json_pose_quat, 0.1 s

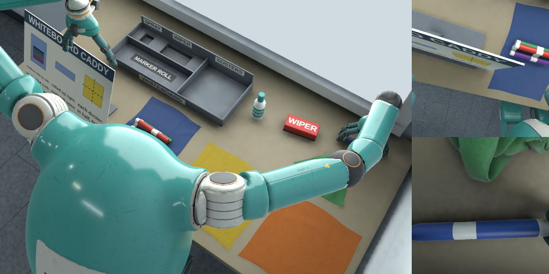R 598 -525 20, 4 0 -100, 0 100 0, 126, tips 0 -77 145, 12 72 146, -12 72 146. L 339 283 310, -1 0 -100, 2 -100 0, 126, tips 0 75 146, 12 -74 147, -12 -74 147. Base. Camera -318 -353 1264, 49 20 -85, 42 -91 3
{"right": {"position": [0.598, -0.525, 0.020], "rotation": [0.020, 0.000, 1.000, 0.001], "gripper": 0.126, "thumb": [0.000, -0.077, 0.145], "index": [0.012, 0.072, 0.146], "middle": [-0.012, 0.072, 0.146]}, "left": {"position": [0.339, 0.283, 0.310], "rotation": [0.002, -1.000, -0.010, 0.005], "gripper": 0.126, "thumb": [0.000, 0.075, 0.146], "index": [0.012, -0.074, 0.147], "middle": [-0.012, -0.074, 0.147]}, "base": [0.000, 0.000, 0.000]}

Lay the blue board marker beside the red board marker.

{"right": {"position": [0.597, -0.524, 0.039], "rotation": [0.020, 0.000, 1.000, 0.002], "gripper": 0.117, "thumb": [0.000, -0.074, 0.146], "index": [0.012, 0.070, 0.147], "middle": [-0.012, 0.068, 0.147]}, "left": {"position": [0.339, 0.283, 0.311], "index": [0.012, -0.074, 0.146], "middle": [-0.012, -0.073, 0.147]}}
